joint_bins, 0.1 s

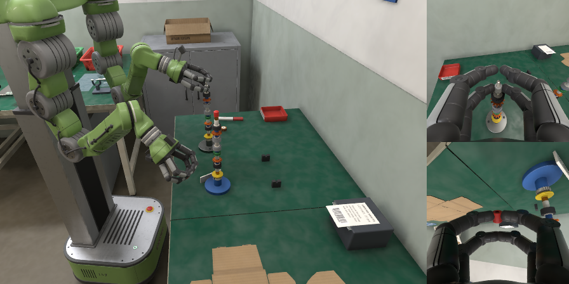R joints 17 -22 30 122 150 98 60, 502 -327 124, 71 -22 -67, 30 95 0, 7, tips 18 -11 130, 18 12 130, -18 5 129, -18 -5 130. L joints -41 -21 49 114 115 98 -98, 515 7 285, 93 -6 -37, -6 -100 0, 1, tips 18 10 145, 18 -7 144, -18 -11 146, -18 13 146. Torso joints 639. Base. Camera 648 -979 678, -10 83 -55, 99 10 -2

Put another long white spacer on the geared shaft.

128 128 128 128 128 128 128 0 128 128 128 128 128 128 128 128 128 128 128 128 128 128 126 128 128 126 130 2 128 128 128 128 128 128 128 128 128 128 128 128 128 128 128 128
